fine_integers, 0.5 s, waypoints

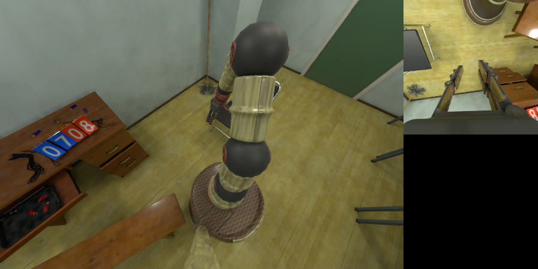R 417 -258 327, 12 14 -98, -12 98 13, 41. Base. Camera 26 146 1070, 39 -32 -86, -63 -78 0
41740,-25839,32727,-1732,30019,2021,4135,0,0,0

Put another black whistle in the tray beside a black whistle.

41765,-25868,32707,-1729,30022,2031,4134,10167,-3789,780
